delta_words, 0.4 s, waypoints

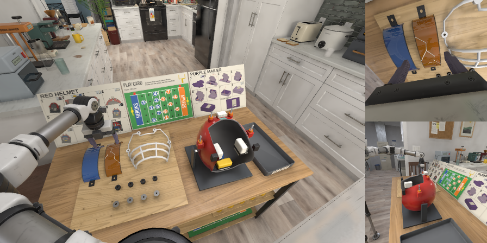R -360 569 461, -1 100 0, 97 1 26, 86. Base. Head -25 43. Camera 702, 0 68 73, 100 0 0

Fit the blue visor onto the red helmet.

R left 100 up 16 away 19 tipaway 0 B500500500 E499500
